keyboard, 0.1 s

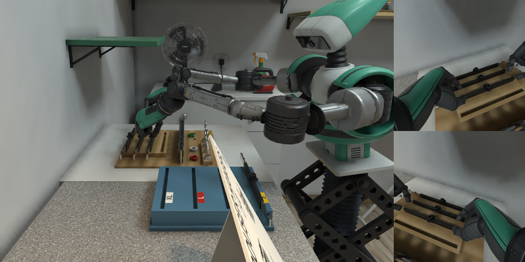R -157 340 1220, 2 88 -47, -100 1 -4, 7, tips 15 31 125, 16 62 125, 7 43 74, -10 41 66, -22 39 59. L -150 339 1039, -1 88 47, 100 0 3, 7, tips 16 -31 124, 16 -63 126, 6 -43 74, -10 -40 66, -22 -39 60. Base. Camera 421, 1 30 95, 100 -2 0

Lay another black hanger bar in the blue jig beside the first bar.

R> f5 w1 L> f5 x1
